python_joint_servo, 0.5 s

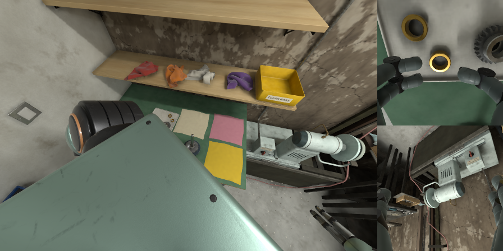R joints -27 76 141 32 -62 -32, 418 -327 1162, 57 1 -82, 0 100 1, 126, tips 0 -75 146, 12 74 147, -12 74 147. L joints -35 40 82 45 -49 -162, 177 493 816, 0 0 -100, 91 42 0, 40, tips 0 29 130, 12 -28 131, -12 -28 131. Torso joints 941. Base. Head 49 57. Camera 97 52 1689, 36 40 -84, 75 -66 0
right.servo_j([-0.469, 1.320, 2.458, 0.556, -1.083, -0.559])
right.gripper.move(0.126)
right.move_thumb(0.000, -0.075, 0.146)
right.move_index(0.012, 0.074, 0.147)
right.move_middle(-0.012, 0.074, 0.147)
left.servo_j([-0.607, 0.704, 1.428, 0.784, -0.858, -2.830])
left.gripper.move(0.040)
left.move_thumb(0.000, 0.029, 0.130)
left.move_index(0.012, -0.028, 0.131)
left.move_middle(-0.012, -0.028, 0.131)
torso.move(0.941)
base.move(0.000, 0.000, 0.000)
head.move(0.848, 1.001)

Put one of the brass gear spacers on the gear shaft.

left.servo_j([-0.525, 0.629, 1.301, 0.759, -0.836, -2.919])
head.move(0.847, 1.001)
